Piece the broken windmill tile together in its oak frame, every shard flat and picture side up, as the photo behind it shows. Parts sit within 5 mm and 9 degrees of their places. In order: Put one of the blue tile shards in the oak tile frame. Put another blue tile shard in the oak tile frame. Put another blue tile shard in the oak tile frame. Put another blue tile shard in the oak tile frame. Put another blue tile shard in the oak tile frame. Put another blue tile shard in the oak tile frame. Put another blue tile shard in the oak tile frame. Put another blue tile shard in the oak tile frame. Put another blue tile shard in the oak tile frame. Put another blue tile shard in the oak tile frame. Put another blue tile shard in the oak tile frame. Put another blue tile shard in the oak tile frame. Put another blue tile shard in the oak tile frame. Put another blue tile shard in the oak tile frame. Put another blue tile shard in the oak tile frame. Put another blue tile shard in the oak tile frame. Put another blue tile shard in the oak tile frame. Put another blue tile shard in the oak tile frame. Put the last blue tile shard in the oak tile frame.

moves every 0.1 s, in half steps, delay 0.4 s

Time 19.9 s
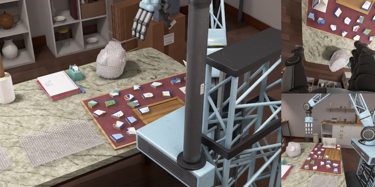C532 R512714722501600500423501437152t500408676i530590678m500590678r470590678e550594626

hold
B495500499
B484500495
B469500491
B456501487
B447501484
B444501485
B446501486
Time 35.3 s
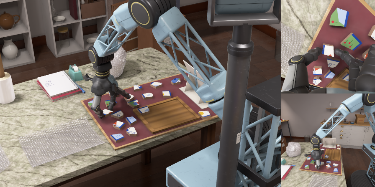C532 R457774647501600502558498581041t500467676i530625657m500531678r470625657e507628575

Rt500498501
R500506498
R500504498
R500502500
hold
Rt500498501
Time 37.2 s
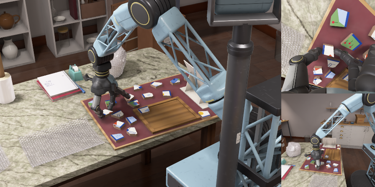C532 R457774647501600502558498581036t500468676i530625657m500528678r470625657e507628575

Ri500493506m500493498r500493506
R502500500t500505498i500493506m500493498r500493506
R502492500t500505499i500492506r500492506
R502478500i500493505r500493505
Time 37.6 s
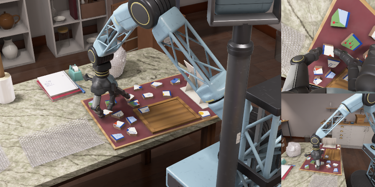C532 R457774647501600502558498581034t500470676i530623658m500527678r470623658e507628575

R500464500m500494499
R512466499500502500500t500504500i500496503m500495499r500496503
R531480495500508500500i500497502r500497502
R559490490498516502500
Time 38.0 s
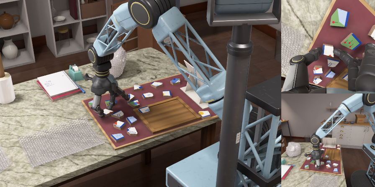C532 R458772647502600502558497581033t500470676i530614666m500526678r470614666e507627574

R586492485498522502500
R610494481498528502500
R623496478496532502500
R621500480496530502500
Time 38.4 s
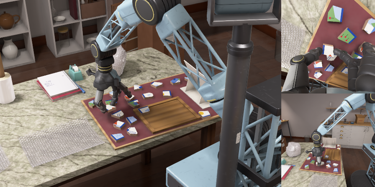C532 R464767645501600502563498577033t500470676i530610669m500527678r470610669e512623571

R610502481498528502500
R586504485498522502500
R559504490498514500500
R531506495498508500500t500504498m500493498
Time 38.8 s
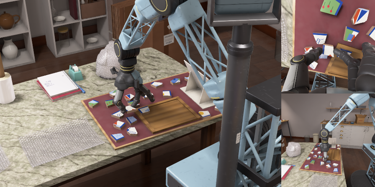C532 R489767641499600500579501561033t500470676i530609669m500527678r470609669e525614569

R510502497t500504499
Rm500494499
R500500500500500498500
Ri500501499r500501499
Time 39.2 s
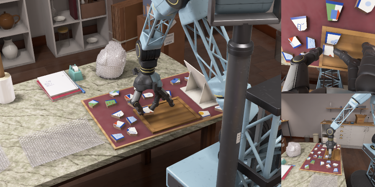C532 R503768638497600499586503551033t500470676i530609669m500527678r470609669e532611568

hold
hold
R502504500
R504510502498498498500
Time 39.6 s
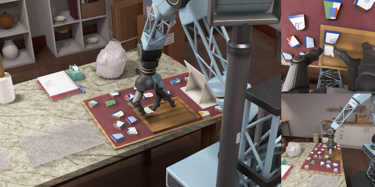C532 R503768638498600499586502551033t500470676i530609669m500527679r470609669e531611568

R502516502
R500518500
R500514498
R500508500
R498504502
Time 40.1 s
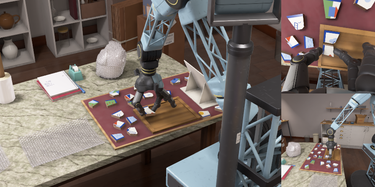C532 R504769638499600498586502551033t500470676i530610668m500527679r470610668e530612570

R496504502
R496504502
hold
hold
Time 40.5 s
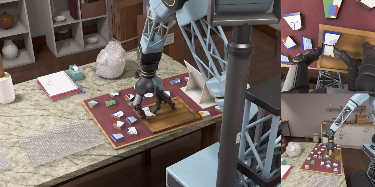C532 R504772638499600498586502552033t500470676i530610668m500527679r470610668e529613571

Rt500502499m500495498
Rt500501500m500498500
Rt500499500m500501500
hold
Rt500498500
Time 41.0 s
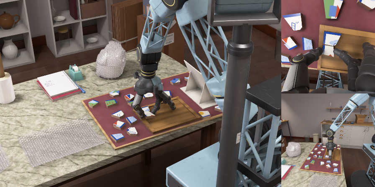C532 R503772638499600498586502552033t500471676i530610668m500527679r470610668e529613571

Rm500500499
Rt500495500m500503499
Rt500494501m500504500
Rt500494501m500503500
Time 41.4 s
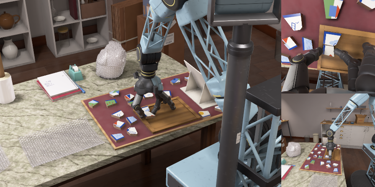C532 R503772638499600498586502552035t500471676i530610668m500529679r470610668e529613571

Rt500494501
Rt500494501
Rt500497501i500503498r500503498
Rt500501500i500507495m500499500r500507495
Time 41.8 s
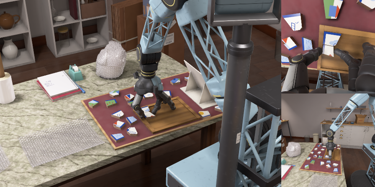C532 R503772638499600498586502552040t500469675i530610668m500532679r470610668e529613571

Rt500502500
Rt500503500
R500498500t500500499i500504497m500502500r500504497
R500492500i500505496m500501500r500505496
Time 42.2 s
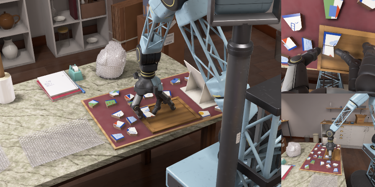C532 R503772638499600498586502552045t500464676i530611667m500533679r470611667e528613571

R500486500t500499500i500506495r500506495
R500474500i500505496r500505496
R498466498i500504497r500504497
R487472485
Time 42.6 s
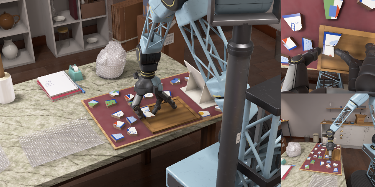C532 R503772638499600498586502552044t500466676i530618662m500533679r470618662e529613571

R473486467
R453494443500498498500
R437496423502496498500e499488466
R423498408502496496500e511486475
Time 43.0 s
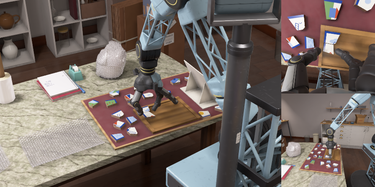C532 R503766638499600498586502551045t500465676i530625657m500533679r470625657e531610567

R417500403502498496500e508492479
R423504408502498498500e502496484
R434504417502496498500e499498494
R452504441e494500497
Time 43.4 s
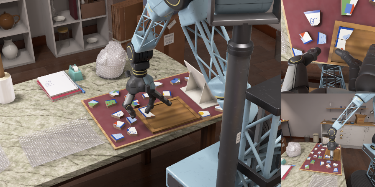C532 R491765624500600499585500553045t500465676i530625657m500533679r470625657e531608560

R468506463e494504501
R484504482
hold
hold
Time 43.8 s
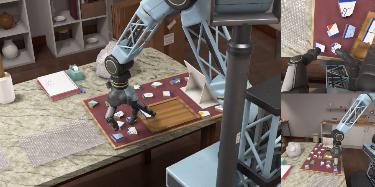C532 R476765606503600502584497555045t500465676i530625657m500533679r470625657e531607557

hold
hold
hold
hold
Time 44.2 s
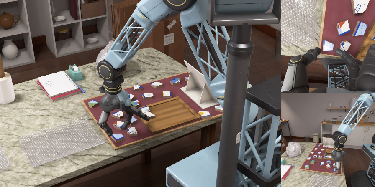C532 R472766602502600502584497555045t500465676i530625657m500533679r470625657e530608557

R502514502
R504530504
R502536504
R502532500
R500522500
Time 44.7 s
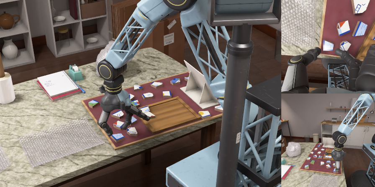C532 R473767602502600501584497555045t500465676i530625657m500533679r470625657e530608558

R500514500
R500506500
R502504500
hold
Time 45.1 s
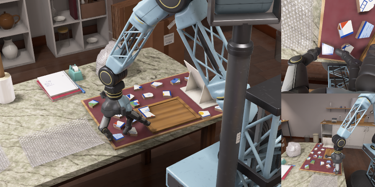C532 R473774603502600501584497555045t500465676i530625657m500533679r470625657e525611561

hold
hold
hold
Rt500499500
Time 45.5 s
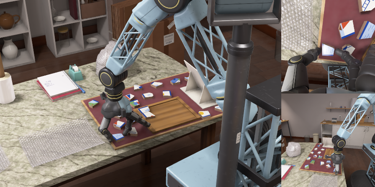C532 R473774603502600501584498555045t500465676i530625657m500533679r470625657e525611561

Rt500501500m500497500
Rt500505500m500494499
hold
Rm500494500
Rt500505500m500495500
Rt500502500m500498500
Rt500504499i500497502m500495498r500497502
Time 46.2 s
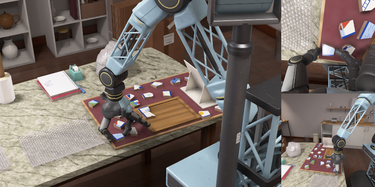C532 R473774603502600501584498555040t500466676i530625657m500530678r470625657e525611561

Ri500494505r500494505
Rt500506499i500493506m500493498r500493506
R502498500i500492506r500492506
R502490500i500492506r500492506
